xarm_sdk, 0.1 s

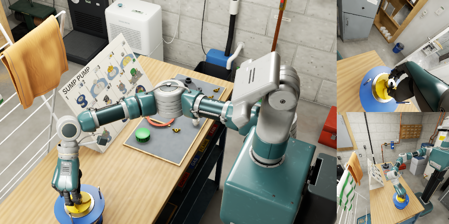R 566 125 149, 0 -1 -100, -38 92 -1, 20, tips 13 30 124, 24 64 125, 6 64 125, -10 43 56, -22 41 51. Base. Camera -16 620 1194, 33 -64 -70, -89 -45 -1
arm.set_servo_cartesian([565.9, 124.6, 149.2, -179.3, -0.2, -157.6])
arm.set_gripper_position(173)
arm.move_thumb(13.4, 29.7, 123.9)
arm.move_index(24.3, 64.4, 125.3)
arm.move_middle(5.7, 64.1, 124.7)
arm.move_ring(-10.4, 43.0, 56.2)
arm.move_little(-21.9, 41.4, 50.8)
base.move(0.0, 0.0, 0.0)

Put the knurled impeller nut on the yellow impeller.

arm.set_servo_cartesian([566.1, 122.9, 149.9, -179.5, 0.2, -182.6])
arm.set_gripper_position(40)
arm.move_thumb(15.8, 45.9, 119.2)
arm.move_index(22.9, 55.6, 123.2)
arm.move_middle(5.6, 55.9, 121.8)
arm.move_ring(-10.7, 42.5, 55.8)
arm.move_little(-21.5, 41.4, 50.7)
base.move(-0.1, -0.2, 0.0)
